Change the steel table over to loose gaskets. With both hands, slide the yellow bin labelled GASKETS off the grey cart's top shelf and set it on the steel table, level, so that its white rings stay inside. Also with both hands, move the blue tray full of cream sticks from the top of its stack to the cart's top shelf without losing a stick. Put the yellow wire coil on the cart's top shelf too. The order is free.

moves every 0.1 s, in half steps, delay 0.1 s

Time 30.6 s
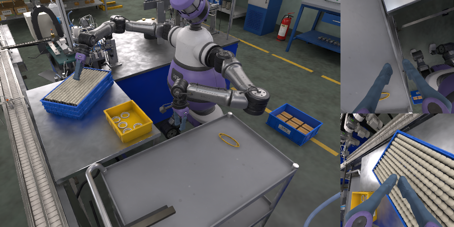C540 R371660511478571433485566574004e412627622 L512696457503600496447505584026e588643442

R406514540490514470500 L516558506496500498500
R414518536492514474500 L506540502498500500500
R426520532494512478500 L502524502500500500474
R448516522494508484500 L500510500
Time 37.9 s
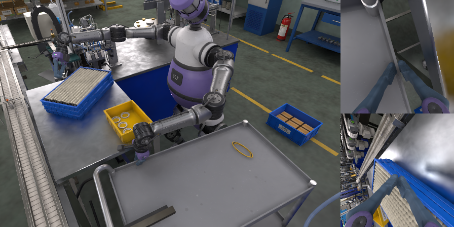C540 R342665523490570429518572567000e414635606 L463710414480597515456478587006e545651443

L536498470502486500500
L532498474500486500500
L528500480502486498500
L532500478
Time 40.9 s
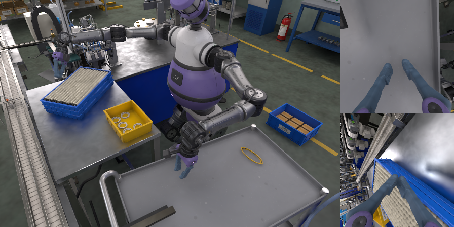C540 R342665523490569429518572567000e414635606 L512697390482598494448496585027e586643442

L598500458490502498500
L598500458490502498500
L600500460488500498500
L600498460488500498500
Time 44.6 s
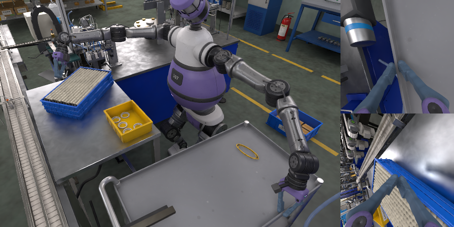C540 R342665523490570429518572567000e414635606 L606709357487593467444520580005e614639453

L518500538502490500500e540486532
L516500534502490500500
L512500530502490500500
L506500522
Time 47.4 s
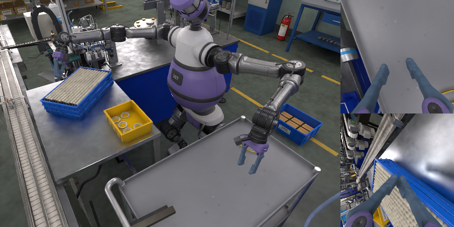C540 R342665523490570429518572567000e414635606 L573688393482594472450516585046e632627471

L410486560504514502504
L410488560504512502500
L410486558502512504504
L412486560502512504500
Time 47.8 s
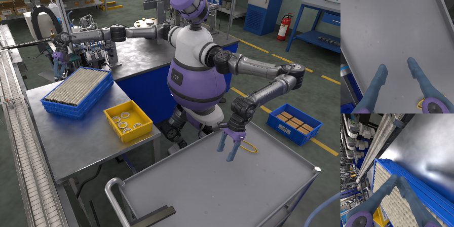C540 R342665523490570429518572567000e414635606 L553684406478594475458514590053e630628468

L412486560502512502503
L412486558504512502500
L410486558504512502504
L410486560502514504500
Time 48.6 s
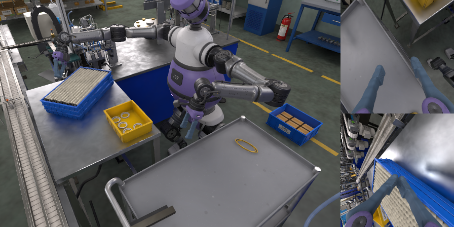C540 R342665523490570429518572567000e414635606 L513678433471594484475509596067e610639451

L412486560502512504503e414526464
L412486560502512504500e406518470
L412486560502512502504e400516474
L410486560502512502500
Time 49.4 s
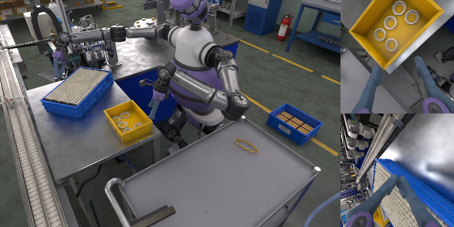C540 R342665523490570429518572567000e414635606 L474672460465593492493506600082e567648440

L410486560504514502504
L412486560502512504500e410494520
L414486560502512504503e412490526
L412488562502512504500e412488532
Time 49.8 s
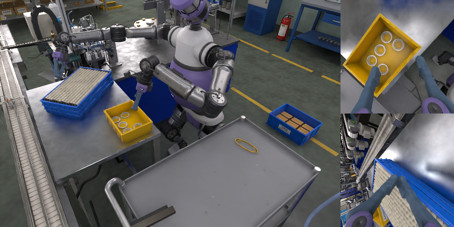C540 R342665523490570429518572567000e414635606 L454668473464593497502504600089e544648443

L410492560502512504504
L412496560502512504500
L412500560502512504503
L412500560502512504500
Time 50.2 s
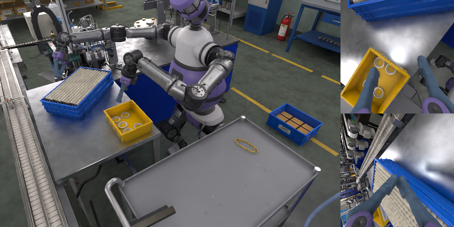C540 R342665523490570429518572567000e414635606 L434667487462593503512502599096e525646452

L410500560502512504504
L410502560502512504500
L416502556502512504500
L428500548502510504500
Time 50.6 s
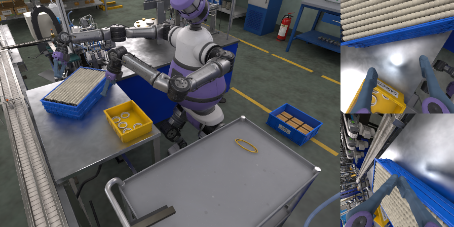C540 R342665523490570429518572567000e414635606 L415667500461592508521501598100e508644465

L444500536502506504500
L462500524502504504500
L480502512500502502500
L492500504
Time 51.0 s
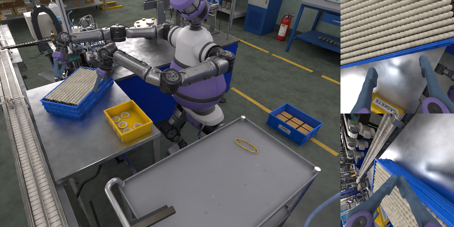C540 R342665523490570429518572567000e414635606 L404667508461591511526500597100e498642477

hold
hold
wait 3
L500502498
hold
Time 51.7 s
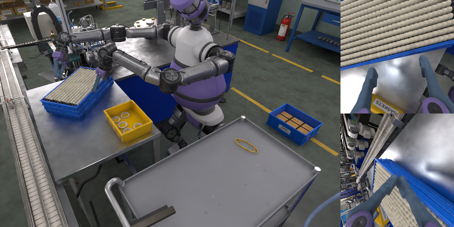C540 R342665523490570429518572567000e414635606 L403667508460591511526500597100e498642478

hold
hold
R500510500 L500510500e502498496
R498520502 L500520500
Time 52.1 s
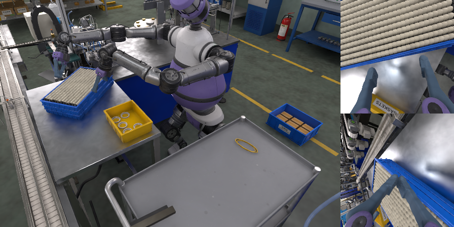C540 R342665523490569429518572567000e414635606 L403668508460591511526500597100e498642478

R496534504 L498534500
R496542504 L496544504
R498540502 L498538504
R500526500 L498524502500502500500
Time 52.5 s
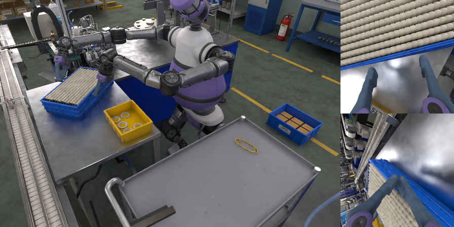C540 R342673524490570429518572567000e414638607 L403676508460591510526500597100e498645477

R506512498 L492512502
R514502498 L484504506
R518500496 L478500506
R518500496e494494530 L478498506
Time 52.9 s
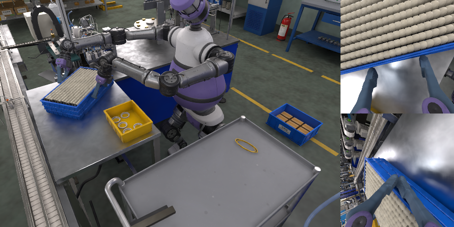C540 R344675523490570429518572567000e413640610 L400678509460591511527500596100e497646479

R516500494 L486498504
L488500504
hold
hold
R518492488 L490490504
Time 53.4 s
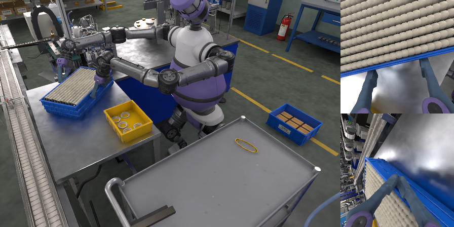C540 R343675524487569429519572567000e412640614 L399678509462592511527500596100e496645482

R518482488 L490482504
R518474488 L490472506
R520472488 L492468506
R520480488 L490476504
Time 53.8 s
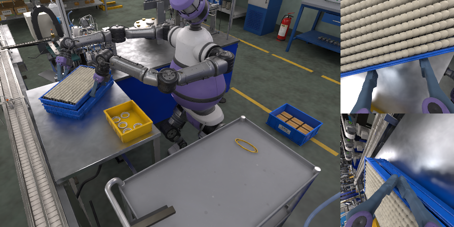C540 R343672524488570429518572567000e412638614 L399675509462592511527500596100e495644482

L490488504
hold
hold
R522490486 L492486504
R526486484 L496480500
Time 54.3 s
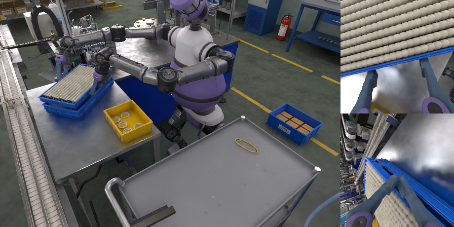C540 R343671524488570429519572567000e412637614 L399674509462592511528500596100e495643483

R540482478498492492500 L510476490500500502500
R556482468496488488500 L524476478500502500500
R576484456494486484500 L544480462500504500500
R596488448492484480500 L560484450500506498500
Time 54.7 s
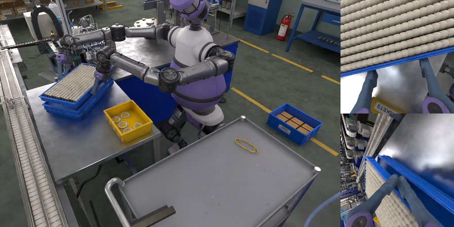C540 R348668522492569428520572567000e412636614 L403671506464593511529500596100e497642479

R608492444492482476500 L570488444498508496500e550504436
R612496442490482474500 L576490440498510496500e558502434
R616498440490482476500 L578490438498510496500
R616498438490484478500 L578492440498510496500
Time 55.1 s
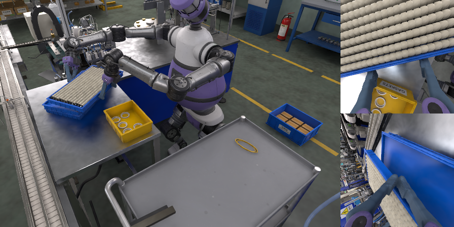C540 R366667513509565425525572565000e412638616 L419669493469594512537500593100e509644464

R616496440490484478500 L576492442498510496500
R618496440490484478500 L576492442498510496500
R618496440488486480500 L576490442498510496500
R618496440488488482500e504518482 L576492442498510496500
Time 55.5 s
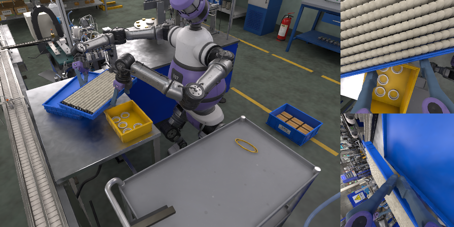C540 R386668502524558422531572563000e412643614 L438669478475596512545500590100e524646452

R618496440490488482500e506514474 L576494442498510496500e570496466
R618496440490488482500e508518468 L574492442498510498500
R620496440490490484500e510522468 L574490444498512498500
R620496440490490486500e512522462 L574492444498512498500
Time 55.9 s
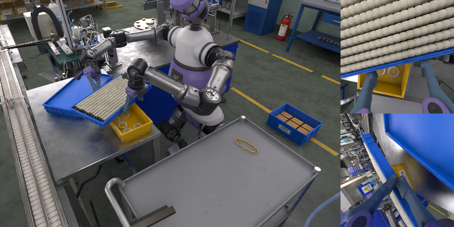C540 R407668491535548420536572559000e413646611 L456668463480597512552500585100e540646444

R620494440488490486500e514520460 L574492446498512498500
R620494440490492486500e516518454 L574494446498512498500
R620494440490494488500e518516450 L572494446498512498500
R620496440490494488500e520512446 L574494446498512498500
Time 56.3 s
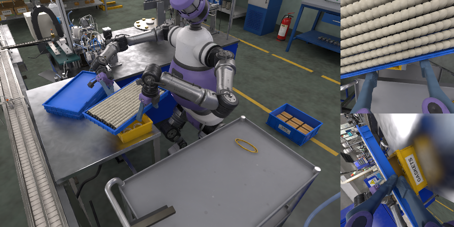C540 R428668480542539418541572556000e415651605 L475668449485598512559500581100e557645440

R620496440490494490500 L572494448500512500500
R620494440492496492500 L572494448500514500500
R620492440492498492500 L570492448498514500500
R620494440492498492500 L570494450498514500500
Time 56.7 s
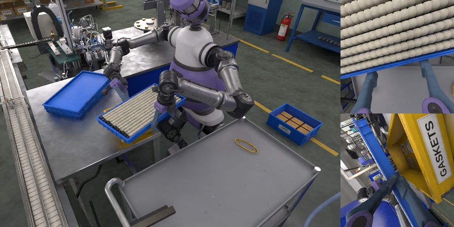C540 R449668469546531417546572552000e419653596 L493667435488599511566499575100e572645440

R620494442492498492500 L570494450500514500500
R620494442492500494500 L568496450500514500500
R618496442494502496500 L568498452500514502500
R614502442496502498500 L566504454500514502500
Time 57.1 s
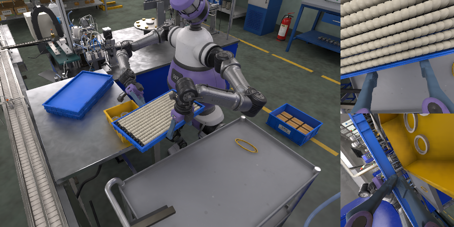C540 R470668459546524414551572547000e426652584 L510667420491599511572499569100e584643441

R606514448496502498500 L558518460500514502500
R596530452498504500500 L550538468502512502500
R586550460500504502500 L542558476504510504500
R578562464502502502500 L536574482506510506500
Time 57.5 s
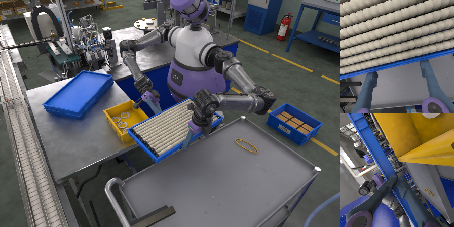C540 R489673450543521412553572544000e435645571 L526672408492599511577499564100e594643444

R570570468504502502500 L530584488506510506500
R562572470504504504500 L524586492508508506500
R552564474506504506500 L516580498510508506500
R542556478508502506500 L508576504510506508500
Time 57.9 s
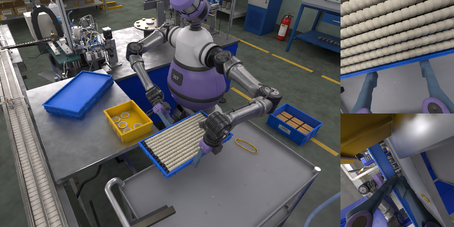C540 R501689445540524412553572544000e447646561 L536690402490598514580500560100e602644447

R530548484508500506500e542528476 L496568510510504508500
R522540486508500506500e528538490 L490558514512504508500
R518530488e524536492 L484544516
R518524490502498502500e520530496 L484532516506504506500
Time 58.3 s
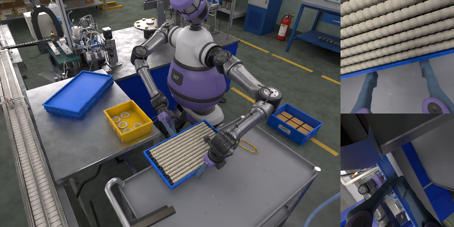C540 R504700443537532413551571548000e453651558 L539706400486597520580500559100e602646447

R518514490e520522494 L484518516
R516508490e518514494 L486508516
R512506498e510504494 L488504512
R506504506502500502500e498496500 L490504508
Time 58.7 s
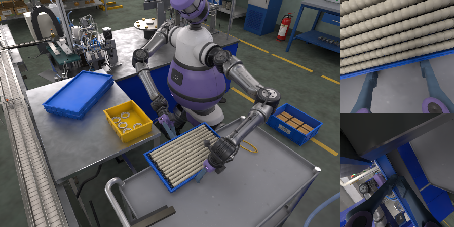C540 R504703443538532413550572548000e453655558 L539711400485597521580500559100e601647447

R498502514e490490502 L496502500
R490498520 L502500494
R482494520 L508500490
R486496518 L508500490
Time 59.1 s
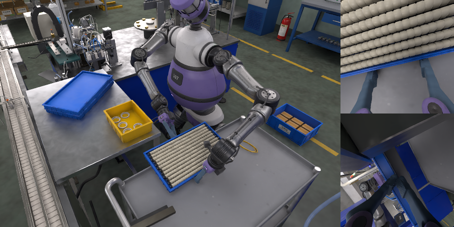C540 R504703446537533413550572549000e450653560 L539711400484596523581500558100e601647447

R492496508
R498498502
hold
hold
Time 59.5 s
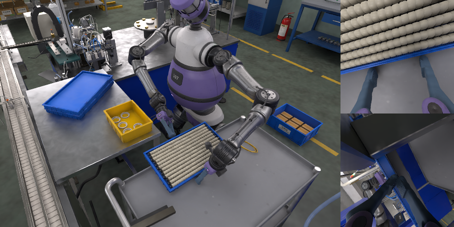C540 R502703449537533413550572549000e448651561 L540711399484596523581500558100e600648447

R494498508500500500514 L500490500
R486496520500500500529 L500478500
R474494536 L498462502498498500500
R464490550500498500528 L494452506496494498495
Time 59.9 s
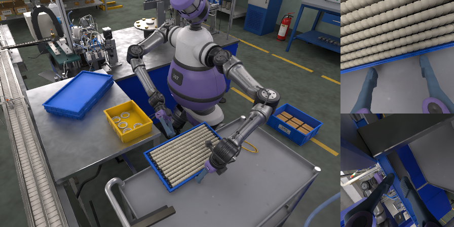C540 R500702452537533413550572549028e445650563 L540708399484596522581500558100e601647447

R454486566 L490450512492488498500
R448482576500500500516 L486454516488482500492
R446474580 L484466522484474498500
R446470580500500500516 L480474524480470498500
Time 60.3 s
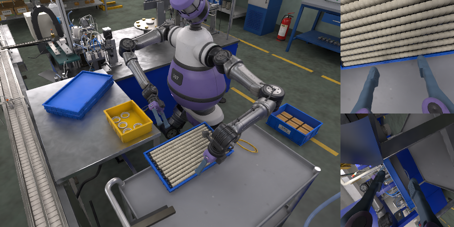C540 R489699467537533413550572549059e433645573 L537698402483598513574504567092e605643448

R444468578 L478480526478470498500
R446466576500498500515 L478484528478470498495
R446464576 L476486530480468498500
R446464578500500500513 L476488532480468498497
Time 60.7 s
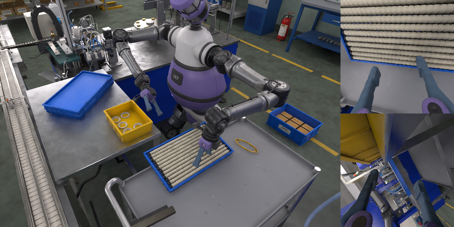C540 R477691484537533413549572549088e421637591 L532693408484598492557516581087e611639451

R446466578 L476490532480468498500
R446466574 L476490530480468498500
R454470566 L476490530478470498500
R462474554 L476490532478470498495
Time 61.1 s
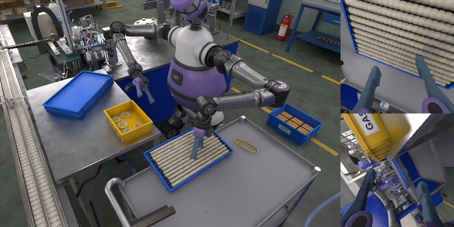C540 R465684501537533413549572549100e413633612 L527691415489596473537529588084e610640451

R474482538 L478488532480468498500
R484490524 L476488530480468498497e456518476
R492496510 L476490530478468498500
L478490532478468498497
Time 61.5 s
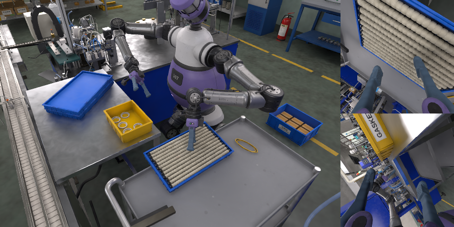C540 R460680509537533413549572549100e411632625 L522688422499590456516543589076e604643448

L478490532480468496500
L478488532480470496500
R498502500 L480492528482474498500
L484494524486478498500e448490486
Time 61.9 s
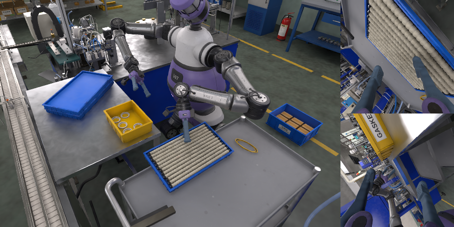C540 R460680508537533413549572549100e411632625 L517686429513582444497557582073e589649443

R500500500 L486494522488480498495e450450486
Re500502500 L484494522486480498500e446428488
Re500502502 L484496524486478498500e436422492
L484496526484474498497e428424498
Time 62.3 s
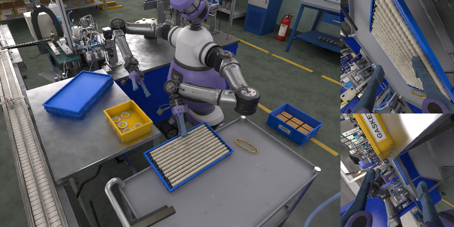C540 R460680509537533413550572549100e411633626 L513685434523575438485566574068e577641440

L482498530482472498500e410426508
L480502532480470498500e406432514
L482508530482472498500e410450520
L484518526484476498500e420472520
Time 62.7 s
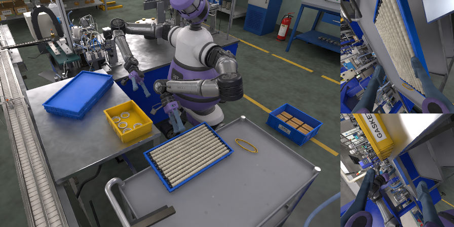C540 R460680509537533413549572549100e411633626 L509685440538565434472576559065e558625441

L488534520488482498500e434486518
L494546512494488500500e450504514
L498552506e470516506
L500552502
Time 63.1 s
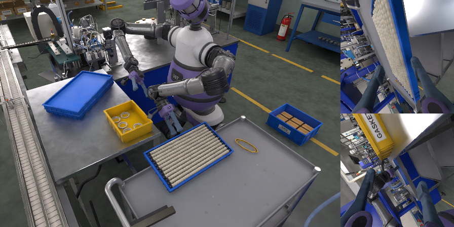C540 R460680509537533413550572549100e411633626 L507692444547559434466581548065e543621445

L500540500
L500526500
L500512500
L500504500
